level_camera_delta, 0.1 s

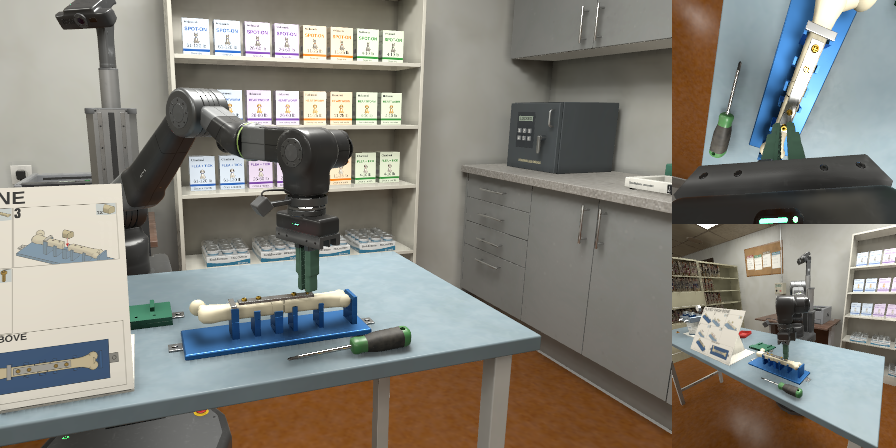R -46 290 853, 1 100 0, -70 1 72, 8. Base. Camera 1227, 0 21 98, 100 -1 0

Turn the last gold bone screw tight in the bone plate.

R499501500501551501492 B500500500
